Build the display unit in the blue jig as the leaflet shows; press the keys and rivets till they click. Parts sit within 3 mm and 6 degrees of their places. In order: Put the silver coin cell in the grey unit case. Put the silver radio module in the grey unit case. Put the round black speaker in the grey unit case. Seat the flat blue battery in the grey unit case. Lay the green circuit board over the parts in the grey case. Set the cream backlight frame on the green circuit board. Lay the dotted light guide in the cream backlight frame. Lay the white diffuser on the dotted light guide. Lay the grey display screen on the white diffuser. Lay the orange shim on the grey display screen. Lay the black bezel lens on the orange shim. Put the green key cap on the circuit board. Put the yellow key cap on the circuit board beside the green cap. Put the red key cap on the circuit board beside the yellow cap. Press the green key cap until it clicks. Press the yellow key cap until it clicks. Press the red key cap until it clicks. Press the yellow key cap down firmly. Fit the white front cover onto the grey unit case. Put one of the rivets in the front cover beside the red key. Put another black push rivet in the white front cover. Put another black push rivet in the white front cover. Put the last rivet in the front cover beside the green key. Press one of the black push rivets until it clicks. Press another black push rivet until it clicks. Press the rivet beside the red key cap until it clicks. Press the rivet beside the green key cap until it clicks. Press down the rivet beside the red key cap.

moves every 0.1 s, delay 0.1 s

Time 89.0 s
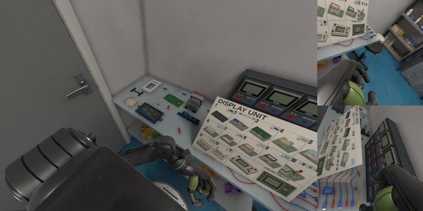C547 R672576263503600493451507587027t515518624i515575625m506544575r490540566l479539559e625546208 L537619248514541410407473474010t517471606i518435608m506457574r490460566l479461560e438627277 E533547

R495542481503483502500
R492545483502484502500
R491545485502484501500
R490544488502486501500
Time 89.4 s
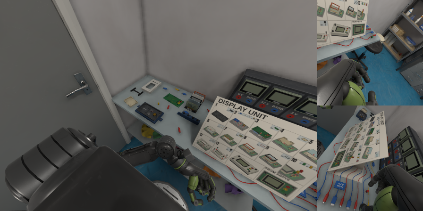C547 R669596256501600498431502572027t515518624i515575625m506543574r490540566l479539559e626554204 L537619248514541410407473474010t517471606i518435608m506457574r490460566l479461560e439627277 E533547

R489542491502489501500
R487541495501492501500
R486540498500494501500
R486538501500496501500
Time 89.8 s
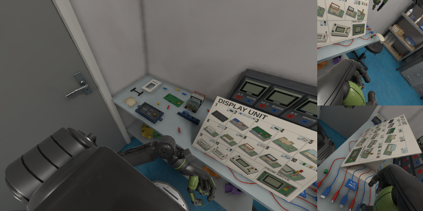C547 R665613254500600500422500563027t515518624i515575625m506543574r490540566l479539559e625561201 L537619248514541410407473474010t517471606i518435608m506457574r490460566l479461560e439627278 E533547

R486536502501497500500
R488529502e499509496
R491521501500499500500
R495510500500499500500
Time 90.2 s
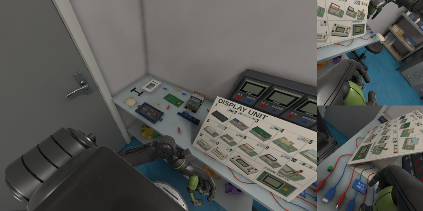C547 R660629254499600500419499559027t515518624i515575625m506543574r490540566l479539559e624568199 L537619248514541410407473474010t517471606i518435608m506457574r490460566l479461560e438627277 E533547

R497502500
hold
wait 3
R499498500
R498498501
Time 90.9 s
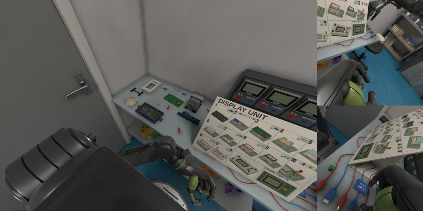C547 R659630254499600501419499559027t515518624i515575625m506543574r490540566l479539559e624569199 L537619248514541410407473474010t517471606i518435608m506457574r490460566l479461560e438627277 E533547

R498498501
hold
hold
R492505504
R485511509
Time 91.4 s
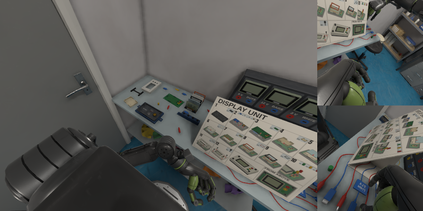C547 R659630255499600501419499559027t515518624i515575625m506543574r490540566l479539559e624569199 L537619248514541410407473474010t517471606i518435608m506457574r490460566l479461560e438627277 E533547

R486515509
R491515506
R495509503
hold
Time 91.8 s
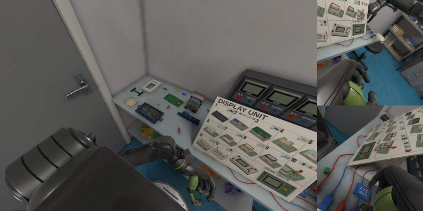C547 R654637258499600500419499559027t515518624i515575625m506543574r490540566l479539559e623572199 L537619248514541410407473474010t517471606i518435608m506457574r490460566l479461560e439627277 E533547

hold
hold
R495505502
R491511505
R491511505500499500500
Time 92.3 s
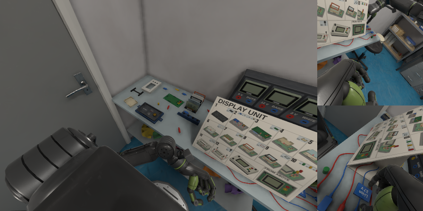C547 R653639259499600500419499559027t515518624i515575625m506543574r490540566l479539559e623573199 L537619248514541410407473474010t517471606i518435608m506457574r490460566l479461560e439627277 E533547

R494509503
R497508501
R499506500
R499503500
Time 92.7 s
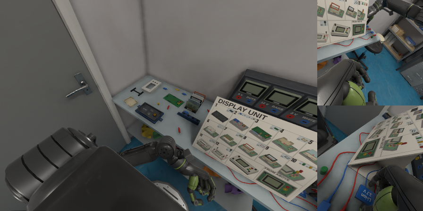C547 R651644260499600500419499558027t515518624i515575625m506543574r490540566l479539559e622575200 L537619248514541410407473474010t517471606i518435608m506457574r490460566l479461560e439627277 E533547

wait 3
R499500499
R499501499
R499501500
hold
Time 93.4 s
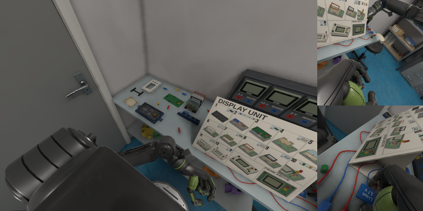C547 R651645260499600501419499558027t515518624i515575625m506543574r490540566l479539559e622576201 L537619248514541410407473474010t517471606i518435608m506457574r490460566l479461560e439627277 E533547

Ri500501500
hold
Rt500500501
R498500500
Rt499500501
R499500501
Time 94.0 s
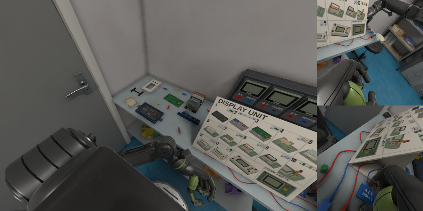C547 R651645260499600501419499558027t515517625i515576625m506543574r490540566l479539559e622576201 L537619248514541410407473474010t517471606i518435608m506457574r490460566l479461560e439627277 E533547

hold
R498501501
R498502501t499506499i500496500
hold
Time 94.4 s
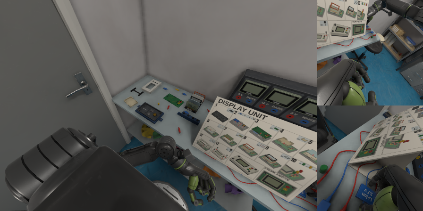C547 R651645261499600500419499559028t516517625i515576625m506543574r490540566l479539559e622576201 L537619248514541410407473474010t517471606i518435608m506457574r490460566l479461560e439627277 E533547

Ri500496500
Rt500505500i500496500
Rt500504500i500496500
Rt500504500i500496500
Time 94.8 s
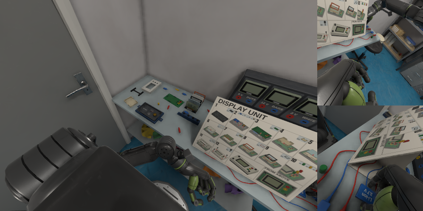C547 R652645261499600500419499558021t515521624i515572625m506543574r490540566l479539559e622576201 L537619248514541410407473474010t517471606i518435608m506457574r490460566l479461560e439627277 E533547

Rt500505500i500496500
Ri500495500
Rt500506500
Rt500505499i500497499m500500499r500500499
Rt500509498i500493498m500500497r500500497l500500498
Rl501500497
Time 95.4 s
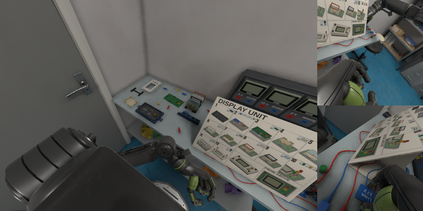C547 R652645261499600500419499558018t515523625i515569625m506543574r490540566l479539559e622576201 L537619248514541410407473474010t517471606i518435608m506457574r490460566l479461560e439627277 E533547

Rt500510498i501493499m500500497r500500497
R498501500m500500497r500500497l501501498
Rm500500497r500500497l500500498
R498500500m500500497r500500497l500500498
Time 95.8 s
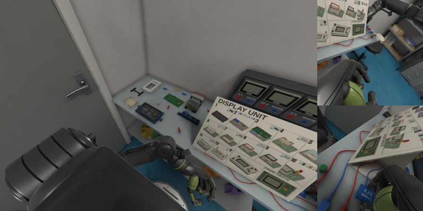C547 R652645261499600500419499558017t515523625i515568625m506544570r490540562l479540556e622576201 L537619248514541410407473474010t517471606i518435608m506457574r490460566l479461560e439627277 E533547

R498499500
R498494500m500500497r500501498l500501498
R498489500
R499490500
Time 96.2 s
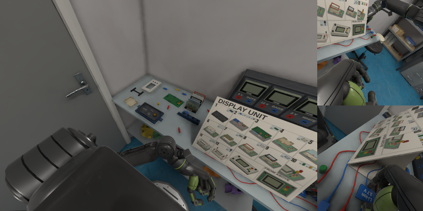C547 R651644261499600500419499558017t515524624i515569626m506544567r490540560l479540554e622575201 L537619248514541410407473474010t517471606i518435608m506457574r490460566l479461560e439627277 E533547

Ri501492498m500501498r500501498l500501499
R498498500
hold
R500498499
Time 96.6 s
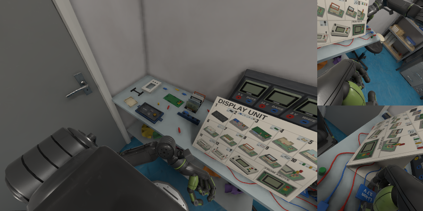C547 R651642261499600500419499558017t515524624i515568626m506544565r490541558l478541552e622575200 L537619248514541410407473474010t517471606i518435608m506457574r490460566l479461560e439627277 E533547

R504496495
R509493492
R512488490
R512484490
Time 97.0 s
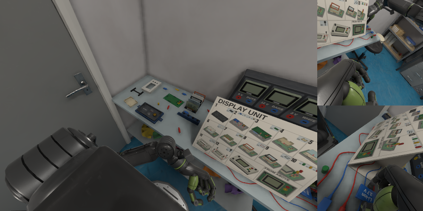C547 R654640258499600501419499558018t515524624i515568625m506545564r490541557l478541552e622573200 L537619248514541410407473474010t517471606i518435608m506457574r490460566l479461560e439627277 E533547

R510479490
R508475492
R505477494
R503483496
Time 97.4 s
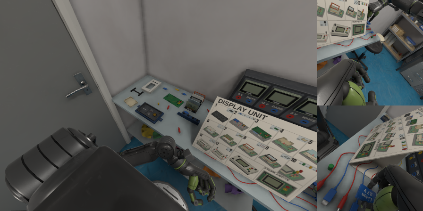C547 R659631255499600501419499558018t515524624i515568625m506545564r490541557l478541552e623570200 L537619248514541410407473474010t517471606i518435608m506457574r490460566l479461560e438627277 E533547

R502490498
hold
hold
hold
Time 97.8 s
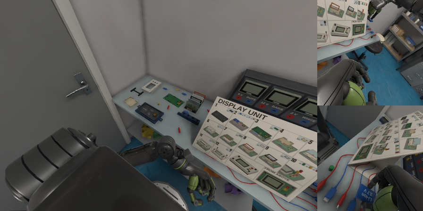C547 R660628254499600501419499558017t515524624i515568625m506545564r490541557l478541552e624569200 L537619248514541410407473474010t517471606i518435608m506457574r490460566l479461560e438627277 E533547

R500488499500503500500
R503475498500506500500e502487491
R506461497500508499500t502508498r499501500
R508452496500510499500
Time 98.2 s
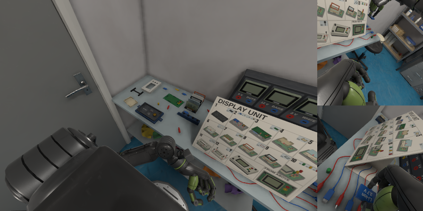C547 R662619254500600500424499564017t515524624i515568625m506545564r490542557l478541552e624564196 L537619248514541410407473474010t517471606i518435608m506457574r490460566l479461560e438627277 E533547

R508448498500512500500
R506447501500513500500
R503446503500513500500
R500446506500513500500
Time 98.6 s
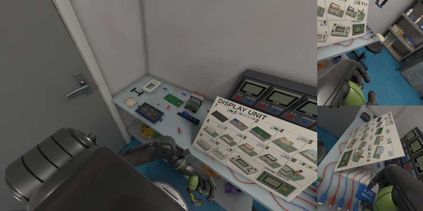C547 R665599254500600500435500576018t516524624i515568625m506545564r490542558l478541552e625559193 L537619248514541410407473474010t517471606i518435608m506457574r490460566l479461560e438627277 E533547

R499446507500513500500
R497446510500514500500e501481501
R492450514500515500500e500482500 Le501501499
R486454518500516500500
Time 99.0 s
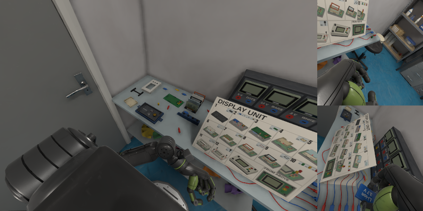C547 R665573258500600500455500589018t516524624i515568625m506545564r490542558l478541552e625550193 L537620248514541410407473474010t517471606i518435608m506457574r490460566l479461560e438627277 E533547

R476466525500517500500
R467477532500517500500t500508499
R462488535500517500500
R460493536501516500500
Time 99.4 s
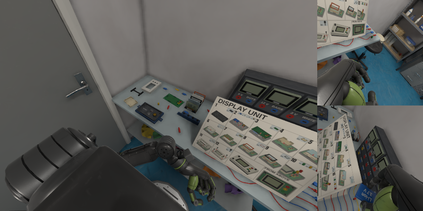C547 R652562271501600499480501598018t516524624i515568625m506545564r490542558l478541552e625548192 L537619248514541410407473474010t517471606i518435608m506457574r490460566l479461560e439627277 E533547

R460495535501515501500
R462495533500514501500e501497511
R470496527500512500500e500494509
R479497518501508500500e500496508 Le500501500
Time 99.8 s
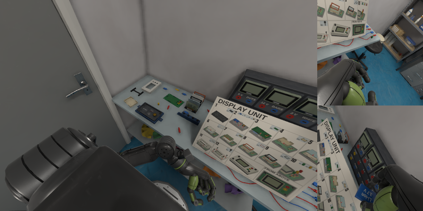C547 R637560285501600500500500600018t516524625i515568625m506545564r490542558l478541552e626546195 L537619248514541410407473474010t517471606i518435608m506457574r490460566l479461560e439627277 E533547

R489498508501504501500
R496497502
hold
hold
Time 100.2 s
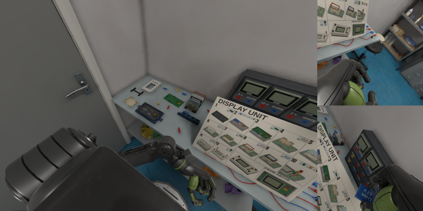C547 R634560288500600500504500600018t516524625i515568625m506545564r490542558l478541552e626546197 L537619248514541410407473474010t517471606i518435608m506457574r490460566l479461560e439627277 E533547

B500501500
B500506504
B501516511
B502528519
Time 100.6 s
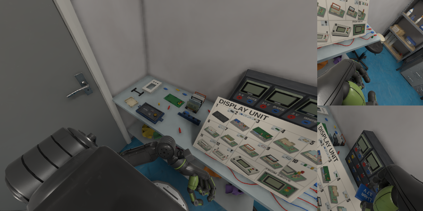C547 R634561288499600501504499600018t516524625i515568625m506545564r490542558l478541552e625546197 L537619248514541410407473474010t517471606i518435608m506457574r490460566l479461560e438627278 E533547

R494497504499500499500 B502538526
B502547532
B502555536
B501560540
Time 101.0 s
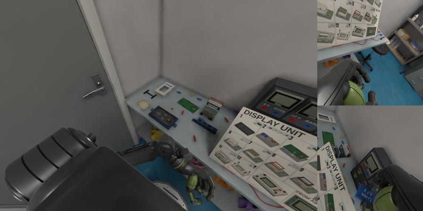C547 R633560289500600500504500600018t516524625i515568625m506545564r490542558l478541552e627546194 L536619248514541410407473474010t517471606i518435608m506457574r490460566l479461560e440627276 E533547

Rt499508498 B501563542
B501564544
B502563543
B502560541
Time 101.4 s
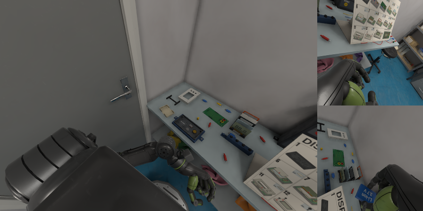C547 R634560288500600500504500600018t514524624i515568625m506545564r490542558l478541552e626546197 L537619248514541410407473474010t517471606i518435608m506457574r490460566l479461560e439627277 E533547

B502556537
B501548532
R500499497 B501540527
B501530521
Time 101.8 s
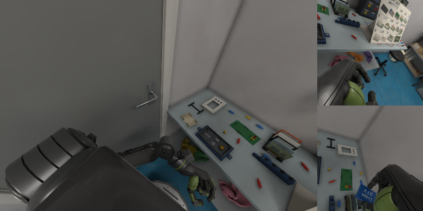C547 R634560287500600499504501600018t514524624i515568625m506545564r490542558l478541552e628546193 L538619247514540410407473474010t517471606i518435608m506457574r490460566l479461560e442627275 E533547

B501519513
B501508505
hold
Rt502508499
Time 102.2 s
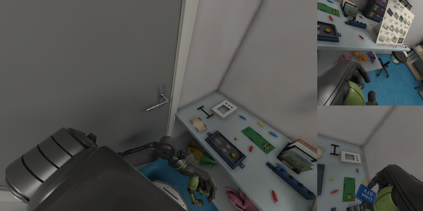C547 R635560287500600500504500600018t514524624i515568625m506545564r490542558l478541552e626546196 L538619247514541410407473474010t517471606i518435608m506457574r490460566l479461560e440627276 E533547

hold
hold
hold
hold
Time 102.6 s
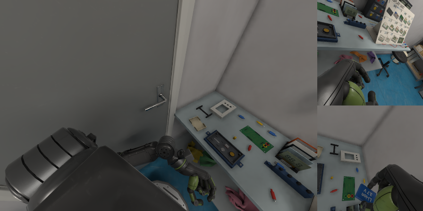C547 R634560288500600500504500600018t516524625i515568625m506545564r490542558l478541552e626546197 L537619248514541410407473474010t517471606i518435608m506457574r490460566l479461560e439627277 E533547

hold
hold
E499500
R498498500 E486500
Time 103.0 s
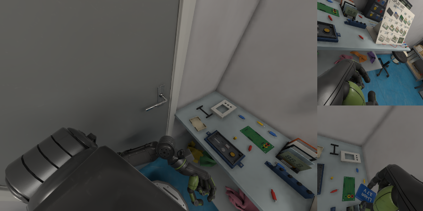C547 R634560288500600500504500600018t516524625i515568625m506545564r490542558l478541552e626546197 L537619248514541410407473474010t517471606i518435608m506457574r490460566l479461560e439627277 E533547

E459501
E426503
E395504
E373505
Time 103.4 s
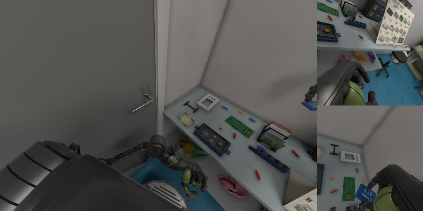C548 R619560314500600500484500599018t516524625i515568625m506545564r490542558l478541552e629546223 L532619255532541414414473456010t517471606i518435608m506457574r490460566l479461560e430627264 E522548

E363506
E368506
E385505
E415503
